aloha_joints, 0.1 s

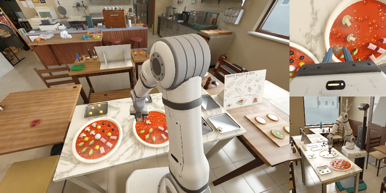R joints -20 19 126 -1 35 31, 446 135 927, 0 -1 -100, -17 -99 1, 34. Torso joints 497. Base. Camera 6 143 1535, 74 -7 -67, -9 -100 0
[-0.343, 0.336, 2.200, -0.023, 0.608, 0.534, 0.31, 0.497, 0.000, 0.000, 0.000]

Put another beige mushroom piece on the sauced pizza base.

[-0.342, 0.349, 2.202, -0.016, 0.591, 0.527, 0.31, 0.497, 0.000, 0.000, 0.000]
